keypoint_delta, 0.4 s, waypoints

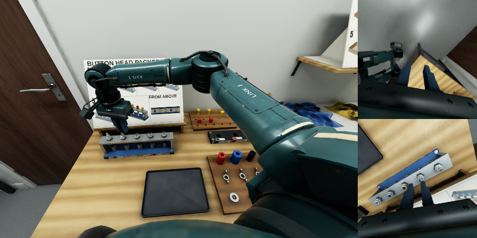R -219 347 371, 1 100 2, -97 1 23, 17. L -436 252 7, -1 100 0, -50 0 86, 29. Base. Head -30 39. Camera 489, 0 63 78, 100 0 0

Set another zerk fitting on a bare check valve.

R598488515499499521502500477 L501500500 B500500500
